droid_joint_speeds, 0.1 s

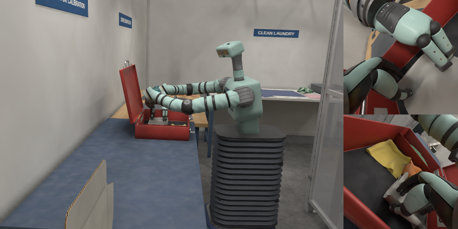R joints 76 49 -56 93 120 -77 -14, 522 -61 33, 0 0 -100, 2 100 0, 28, tips 13 19 104, 17 60 105, 3 59 106. L joints 85 13 -37 46 108 -93 -24, 606 -62 34, 0 0 -100, 2 100 0, 29, tips 13 -19 104, 18 -60 106, 3 -60 105. Torso joints 187. Base. Camera 499 1922 528, -1 -97 -23, -100 0 4

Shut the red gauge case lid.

[0.13, 0.06, 0.03, 0.05, 0.13, -0.10, 0.12, 0.64, 0.000, 0.000, 0.000, 0.000, 0.000, 0.000, 0.000, 0.000, 0.000, 0.14, 0.04, 0.04, -0.01, 0.12, -0.15, 0.12, 0.65, 0.000, 0.000, 0.000, 0.000, 0.000, 0.000, 0.000, 0.000, 0.000, 0.000, 0.000, 0.000, 0.00]
